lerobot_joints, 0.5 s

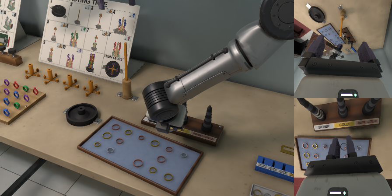R joints -12 46 -92 95 -55 -67 -55, 22 -258 90, 59 -2 -81, -3 -100 0, 21. L joints 23 20 -62 118 46 -102 117, 279 13 319, -20 -18 -96, 67 -74 0, 94. Torso joints 728. Base. Camera -669 -430 670, 77 27 -57, 34 -94 0
{"right_j1.pos": -11.8, "right_j2.pos": 45.7, "right_j3.pos": -92.1, "right_j4.pos": 95.1, "right_j5.pos": -55.3, "right_j6.pos": -66.9, "right_j7.pos": -55.3, "right_grip.pos": 22, "left_j1.pos": 22.9, "left_j2.pos": 20.5, "left_j3.pos": -62.4, "left_j4.pos": 118.0, "left_j5.pos": 46.0, "left_j6.pos": -101.6, "left_j7.pos": 116.9, "left_grip.pos": 100, "t1.pos": 727.9, "forward.pos": 0.0, "left.pos": 0.0, "turn_left.pos": 0.0}

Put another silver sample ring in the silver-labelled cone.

{"right_j1.pos": -5.4, "right_j2.pos": 44.9, "right_j3.pos": -87.9, "right_j4.pos": 107.6, "right_j5.pos": -43.2, "right_j6.pos": -69.6, "right_j7.pos": -71.4, "right_grip.pos": 20, "left_j1.pos": 22.9, "left_j2.pos": 20.5, "left_j3.pos": -62.4, "left_j4.pos": 118.0, "left_j5.pos": 46.0, "left_j6.pos": -101.6, "left_j7.pos": 116.9, "left_grip.pos": 100, "t1.pos": 727.9, "forward.pos": 0.0, "left.pos": 0.1, "turn_left.pos": 0.0}
